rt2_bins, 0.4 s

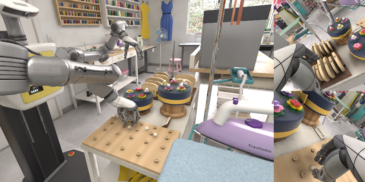R 560 57 51, 0 0 -100, 91 42 0, 18, tips 16 34 133, 26 68 135, 7 68 135, -11 43 70. L 402 502 270, 0 0 -100, -100 0 0, 104, tips 9 10 133, 25 -112 135, 6 -113 135, -11 -113 131. Base. Camera 831 -468 452, -36 85 -38, 93 37 -5

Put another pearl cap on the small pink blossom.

0 125 130 122 128 128 128 200 128 128 128 128 128 127 129 128 128 128 128 128 128 128 128 128 128 128 0 128 128 128 128 128 128 128 128 128 128 128 128 128 128 128
